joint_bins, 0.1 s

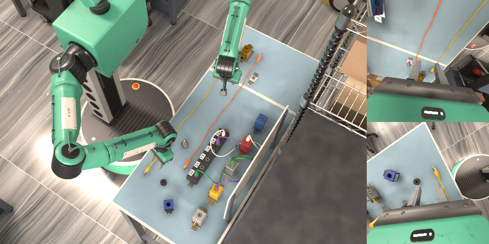R joints 109 48 -125 117 89 -83 -5, 486 -300 113, -8 -28 -96, -94 33 -2, 36. L joints 103 31 -113 105 94 -88 -5, 542 167 146, -5 28 -96, -98 -22 -2, 36. Torso joints 628. Base. Camera 953 -734 1759, -26 35 -90, 84 55 -3

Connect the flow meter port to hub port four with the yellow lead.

126 122 125 130 124 120 128 90 128 130 120 135 121 123 127 90 128 128 128 128
